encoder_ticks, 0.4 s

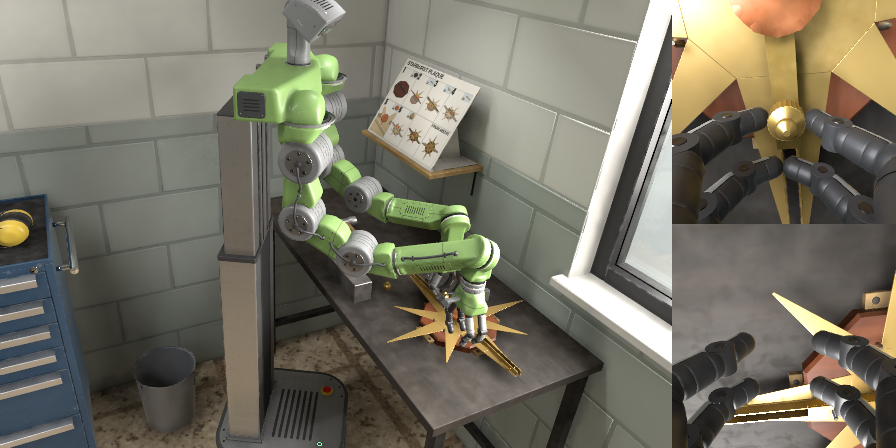R joints 11 -2 52 59 126 140 -1, 520 -285 921, 0 0 -100, -43 90 0, 38, tips 19 -27 146, 18 27 147, -18 27 146, -18 -27 146. L joints -30 4 48 47 137 123 -168, 492 -39 877, 0 0 -100, -91 -43 0, 23, tips 18 20 147, 18 -18 146, -18 -8 142, -18 7 142. Torso joints 771. Base. Camera 240 -1457 1864, -5 88 -48, 100 8 5
2174,2027,2638,2718,3481,3642,2038,38,19,-27,146,18,27,147,-18,27,146,-18,-27,146,1707,2093,2599,2584,3607,3453,138,23,18,20,147,18,-18,146,-18,-8,142,-18,7,142,771,0,0,2048

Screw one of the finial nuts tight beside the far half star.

2174,2027,2638,2718,3481,3642,2038,38,19,-27,146,18,27,146,-18,27,147,-18,-27,146,1707,2093,2598,2584,3607,3453,139,32,18,25,146,18,-23,146,-18,-22,146,-18,21,146,771,0,0,2048
